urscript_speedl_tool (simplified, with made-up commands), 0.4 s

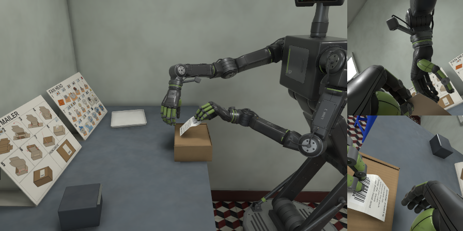R 1 469 1161, 5 99 12, -36 13 -92, 51, tips 15 14 124, 21 80 125, 4 81 126, -12 80 122, -27 82 109. L 100 446 1127, -90 41 -10, 41 91 8, 0, tips 16 -40 123, 22 -50 125, 4 -51 125, -12 -46 121, -27 -49 110. Base. Camera 605, -1 36 93, 100 2 0

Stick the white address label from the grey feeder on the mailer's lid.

right: speedl(in_tool([0.035, -0.011, 0.000, 0.00, 0.00, 0.00]), a=5)
right: rq_move(120)
right: set_thumb([0.000, 0.000, 0.000])
right: set_index([0.000, 0.000, 0.000])
right: set_middle([0.000, 0.000, 0.000])
right: set_ring([0.000, 0.000, 0.000])
right: set_little([0.000, 0.000, 0.000])
left: speedl(in_tool([-0.004, 0.089, 0.013, 0.00, 0.00, 0.00]), a=5)
left: rq_move(255)
left: set_thumb([0.000, 0.000, 0.000])
left: set_index([0.000, 0.000, 0.000])
left: set_middle([0.000, 0.000, 0.000])
left: set_ring([0.000, 0.000, 0.000])
left: set_little([0.000, 0.000, 0.000])
set_base([0.000, 0.000, 0.000])
